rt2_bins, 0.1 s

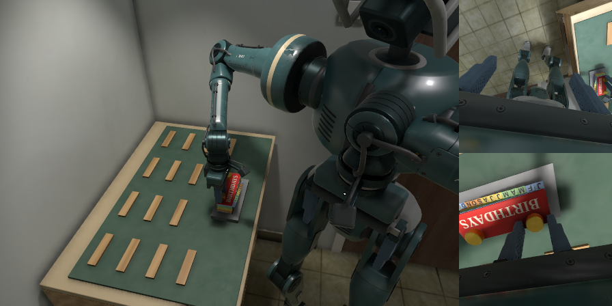R 181 -348 85, 0 1 -100, 87 49 0, 35. L 338 98 438, 0 0 -100, 0 -100 0, 110. Base. Camera 678 199 862, -54 -55 -64, -70 71 -2

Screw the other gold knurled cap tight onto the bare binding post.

0 128 128 128 128 129 169 174 128 128 128 128 128 128 0 128 128 128
